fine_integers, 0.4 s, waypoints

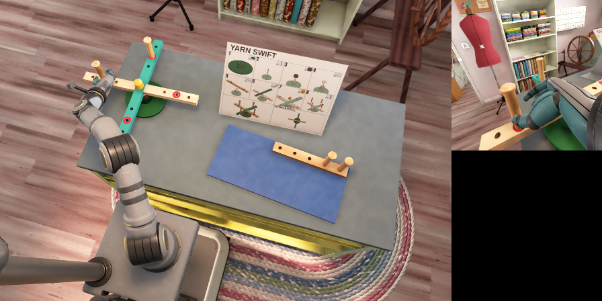R 582 398 155, 56 63 -54, 77 -63 6, 21, tips 13 16 104, 13 63 105, 6 37 61. Base. Camera 44 -230 1184, 34 10 -94, 27 -96 0
58233,39780,15501,-22239,-10908,-12507,2139,1308,1562,10417,1321,6269,10508,565,3653,6096,0,0,0

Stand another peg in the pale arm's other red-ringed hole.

55143,25106,17019,-24369,-7964,-13450,2141,1274,1579,10418,1304,6300,10510,565,3671,6158,14,18,-4
